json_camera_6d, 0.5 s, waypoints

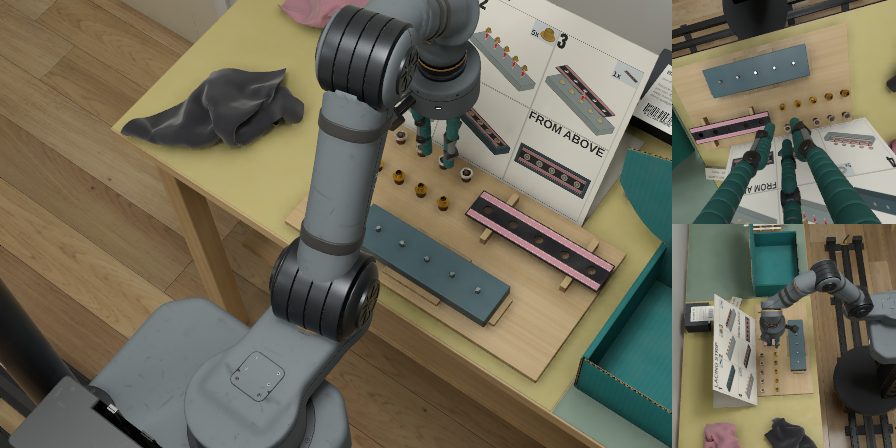R 152 -109 1599, 9 49 87, -99 -8 14, 29. Camera 2362, -8 -50 -86
{"arm": {"position": [0.152, -0.109, 1.599], "rotation": [-0.141, 0.867, -0.477, -0.986, -0.080, 0.145], "gripper": 0.029}}

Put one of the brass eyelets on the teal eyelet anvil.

{"arm": {"position": [0.161, -0.056, 1.691], "rotation": [-0.141, 0.867, -0.477, -0.986, -0.080, 0.145], "gripper": 0.029}}
